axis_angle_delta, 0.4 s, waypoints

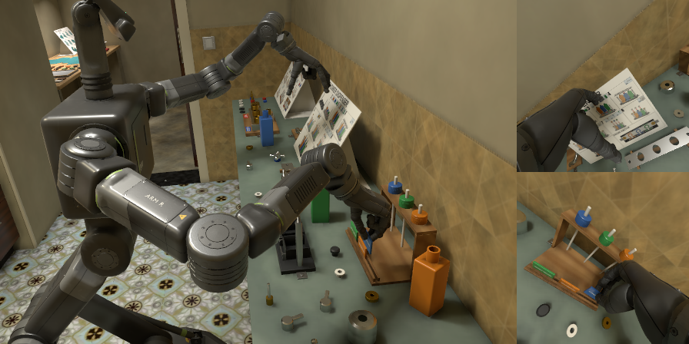R 592 -207 925, 1 -1 -100, 100 0 1, 0, tips 15 39 124, 24 54 125, 7 54 125, -10 41 58, -21 40 53. L 553 289 1133, 0 0 -100, -100 0 0, 96, tips 15 12 123, 24 -105 124, 6 -106 125, -10 -40 66, -22 -39 60. Base. Camera 315 -964 1470, 5 90 -43, 99 -8 -7

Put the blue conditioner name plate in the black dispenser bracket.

right position: -4.6 6.9 1.5; rotation: -0.94 -0.35 0.00 3.3; thumb: 0.1 1.3 -0.5; index: -0.1 -0.6 -0.2; middle: -0.1 -0.7 -0.3; ring: 0.0 0.0 -0.2; little: 0.0 0.1 -0.1
left position: 0.0 0.1 -0.1; rotation: -0.90 0.42 0.06 0.1; thumb: 0.0 0.0 0.0; index: 0.0 0.0 0.0; middle: 0.0 0.0 0.0; ring: 0.0 0.0 0.0; little: 0.0 0.0 0.0
base: 0.0 0.0 0.0
